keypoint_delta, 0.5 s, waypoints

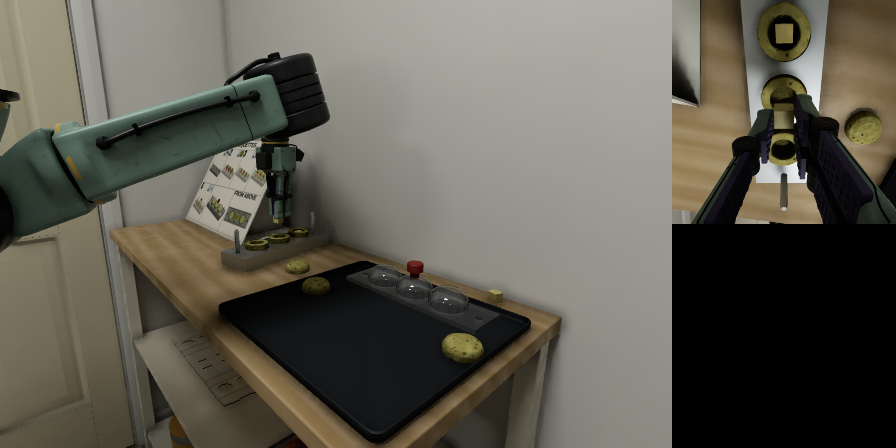R -139 172 863, 0 100 0, 78 0 -62, 17. Base. Camera 281, 0 23 97, 100 0 0

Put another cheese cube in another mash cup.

R500539500504500497497500503
